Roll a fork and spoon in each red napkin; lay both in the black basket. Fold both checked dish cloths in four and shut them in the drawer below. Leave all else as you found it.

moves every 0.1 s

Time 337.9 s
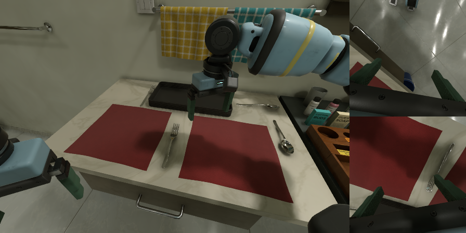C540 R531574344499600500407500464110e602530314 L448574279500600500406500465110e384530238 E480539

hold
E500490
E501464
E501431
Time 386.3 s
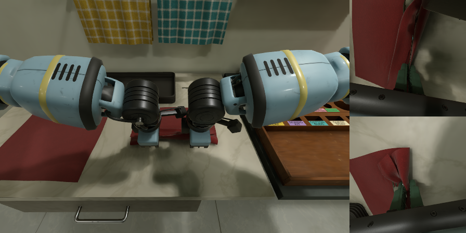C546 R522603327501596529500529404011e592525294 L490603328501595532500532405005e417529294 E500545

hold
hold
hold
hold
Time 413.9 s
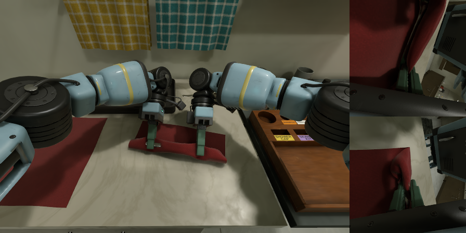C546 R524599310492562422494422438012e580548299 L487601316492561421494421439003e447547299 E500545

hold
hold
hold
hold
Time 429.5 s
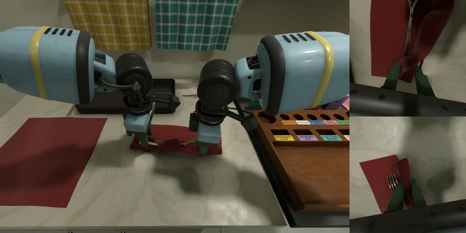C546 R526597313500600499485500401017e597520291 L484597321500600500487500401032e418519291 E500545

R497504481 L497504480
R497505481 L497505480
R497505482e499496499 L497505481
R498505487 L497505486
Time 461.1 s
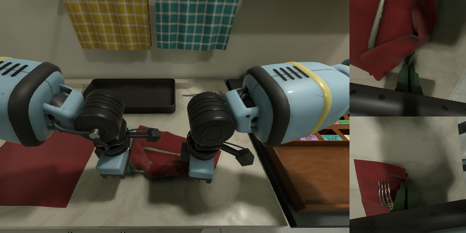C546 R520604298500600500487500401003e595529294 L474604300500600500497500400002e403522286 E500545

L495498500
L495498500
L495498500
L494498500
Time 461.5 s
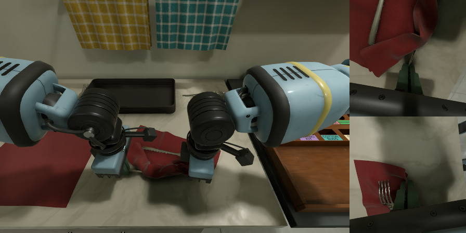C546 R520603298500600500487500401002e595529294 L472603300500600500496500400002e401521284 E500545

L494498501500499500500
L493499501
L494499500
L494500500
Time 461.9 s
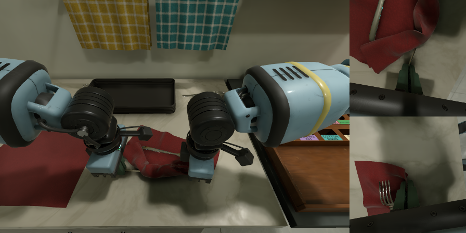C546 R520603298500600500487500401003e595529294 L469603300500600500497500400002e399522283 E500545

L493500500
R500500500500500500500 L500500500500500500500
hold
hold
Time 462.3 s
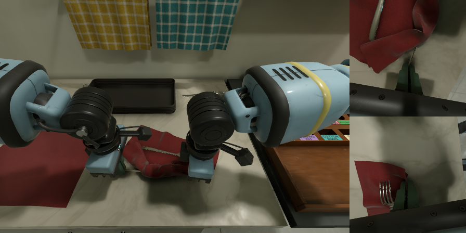C546 R520603298499600500487500401002e595529294 L469603300501600500497500400002e398522283 E500545

hold
hold
hold
hold
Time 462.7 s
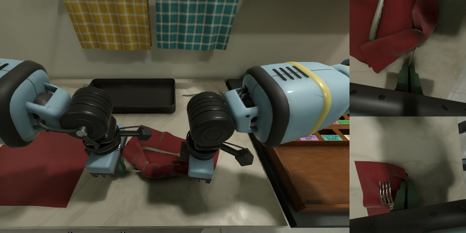C546 R520603298499600500487500401002e595529294 L469603300501600500497500400002e398522283 E500545

hold
hold
hold
hold
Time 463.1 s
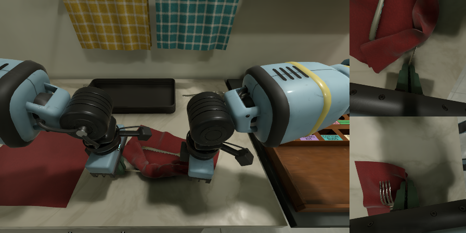C546 R520603298499600500487500401002e595529294 L469603300501600500497500400002e398522283 E500545

hold
hold
L499500500
L496500500500499501500
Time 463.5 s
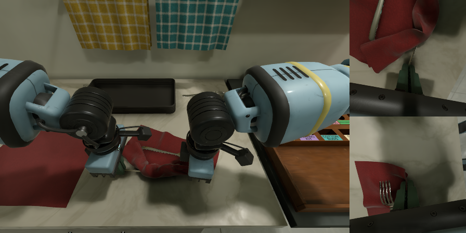C546 R520603298499600500487500401002e595529294 L469603300500600500497500400002e398522283 E500545

L494500500
L493500500
L493500500
L493500501
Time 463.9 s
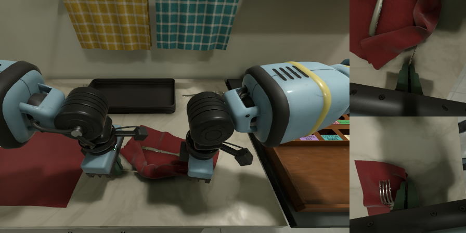C546 R519603298499600500487500401002e595529294 L467603300500600500497500400002e396522281 E500545

L492500501
L491500500
L491500500
L491500500
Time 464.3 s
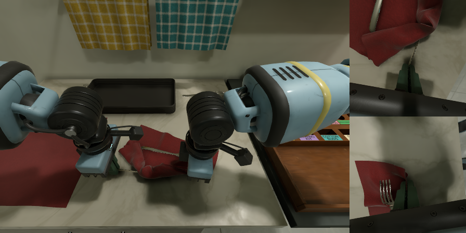C546 R519603298498600500487500401002e595529294 L465602300501600500497500400003e394522280 E500545

L491501500
R500500500500500500500 L502501500500500501500
hold
hold
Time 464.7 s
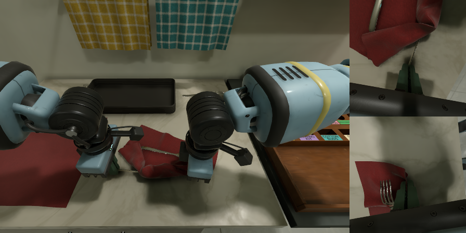C546 R519603298499600500487500401002e595529294 L465603300500600500497500400002e394523280 E500545

hold
hold
hold
L499500501
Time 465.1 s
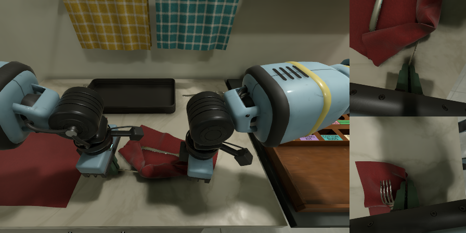C546 R519603298499600500487500401002e595529294 L465603300500600500497500400002e394523280 E500545

L497500500500499500500
L495500500
L494500500
L493500500
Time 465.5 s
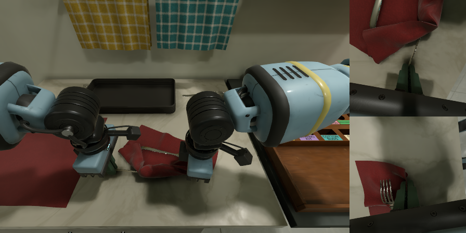C546 R519603298498600500487500401002e595529294 L463603300500600500498500400002e393523279 E500545

L493500500
L492500500
L492501500
L491501500
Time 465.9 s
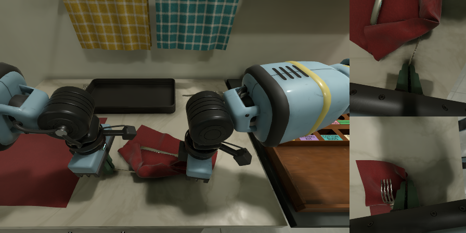C546 R518603298497600500487500401002e595529294 L461602300501600500498500400003e391523277 E500545

L490501500
L491501500
L491501500
L490501500
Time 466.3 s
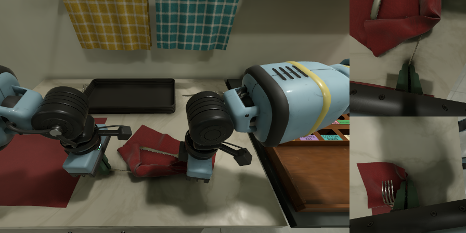C546 R519603298498600500487500401002e595529294 L458602300501600500498500400002e389524276 E500545

L491501500
L492500500
L492500500
L492501500
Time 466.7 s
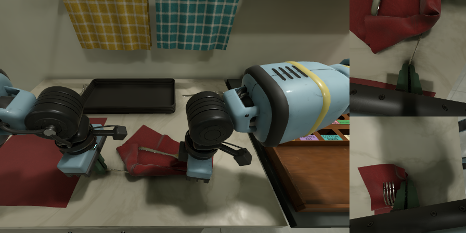C546 R519603298498600500487500401002e595529294 L456602300501600500498500400002e386524274 E500545

L492501500
L491500500
L491500500
L492501500
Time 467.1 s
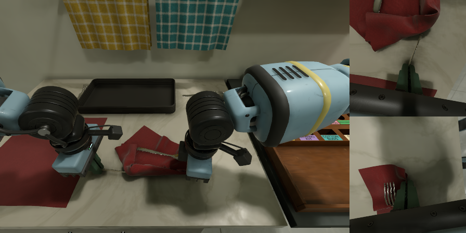C546 R518603298497600500487500401002e595529294 L454602300501600500498500400002e385525272 E500545

L491501500e497498496
L490501499
L491500499
L490500500
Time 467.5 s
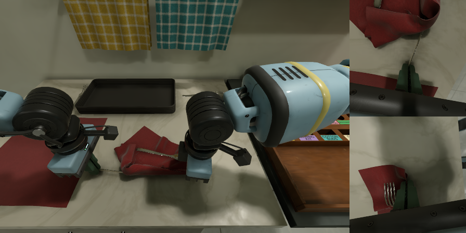C546 R518603298497600500487500401002e595529294 L451603300501600500498500400002e383525270 E500545

L490501500
L491501500
L491501500
L491500500
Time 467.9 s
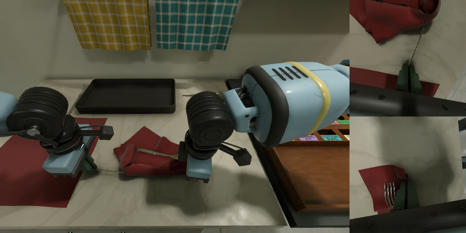C546 R518603298497600500487500401002e595529294 L449603300501600500498500400002e381526269 E500545

L491500500
L491500500
L491501500
L491501500
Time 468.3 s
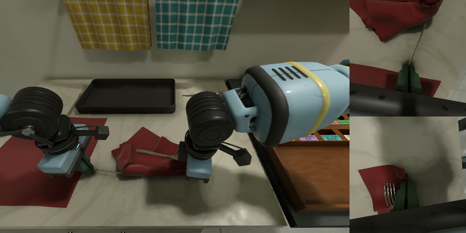C546 R518603298497600500487500401002e595529294 L446603300501600500498500400003e379526267 E500545

L490500500
L490500500
L490500500
L491501500e496506496
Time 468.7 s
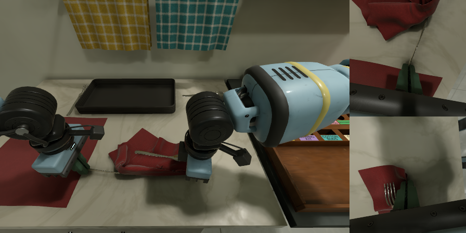C546 R518603298497600500487500401002e595529294 L444602300501600500498500400002e377527265 E500545

L491501500e494508495
L491500500e495507495
L491500500
L490501500
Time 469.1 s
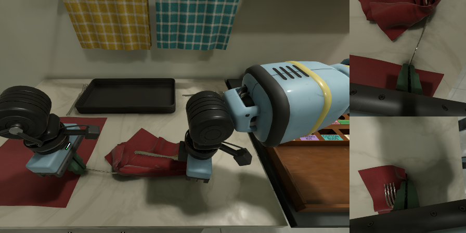C546 R518603298497600500487500401002e595529294 L441602300501600500498500400002e375529262 E500545

L490501500
L492500500
L494500500
hold
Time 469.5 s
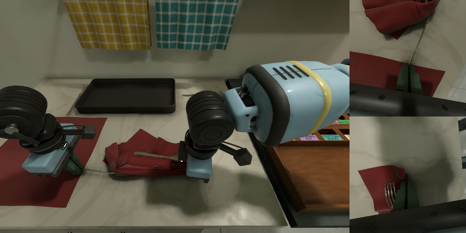C546 R518603298497600500487500401002e595529294 L440602300501600500498500400002e374530261 E500545

hold
hold
hold
hold
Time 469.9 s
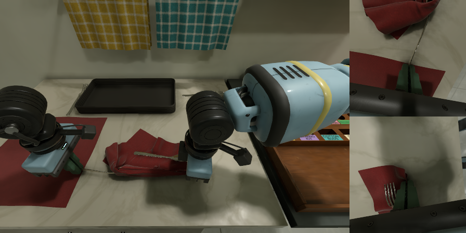C546 R518603298497600500487500401002e595529294 L440602300501600500498500400002e374530261 E500545

hold
hold
L495501500
L493501500
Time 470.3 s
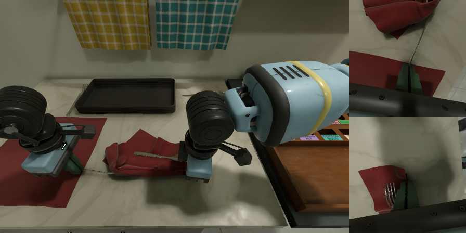C546 R518603298497600500487500401002e595529294 L439602300501600500498500400002e374530261 E500545

L493501500
L493501500
L493501499
L492500499
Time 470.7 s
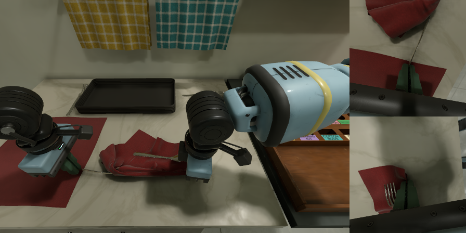C546 R518603298497600500487500401002e595529294 L438602300501600500498500400002e373530259 E500545

L493500500
L493501500
L492501500
L492501500
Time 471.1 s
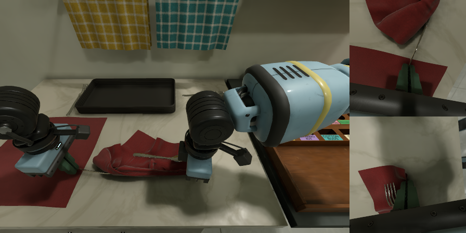C546 R518603298497600500487500401002e595529294 L436602300501600500498500400002e372531258 E500545

L493501500
L493501500
L492501499
L492500499
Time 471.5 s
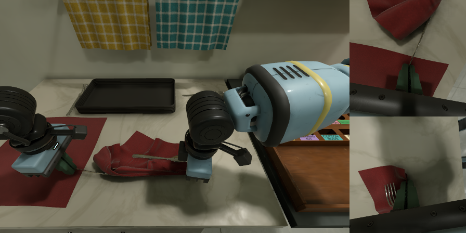C546 R518603298497600500487500401002e595529294 L435602300501600500498500400002e372531257 E500545

L493500500
L493501500
L493501500
L492501500
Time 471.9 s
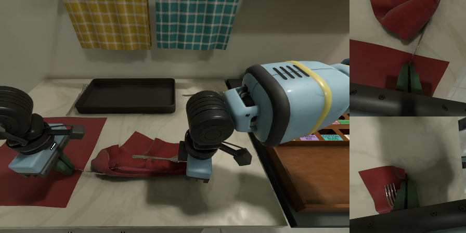C546 R518603298497600500487500401002e595529294 L433602300501600500498500400002e371532256 E500545

L492501500
hold
hold
hold
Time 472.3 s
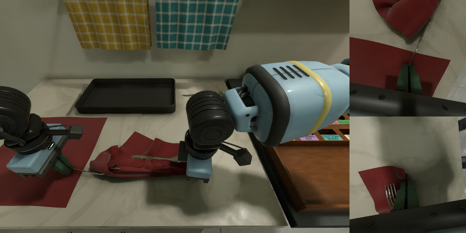C546 R518603298497600500487500401002e595529294 L432602300501600500498500400002e370532255 E500545

hold
hold
hold
hold
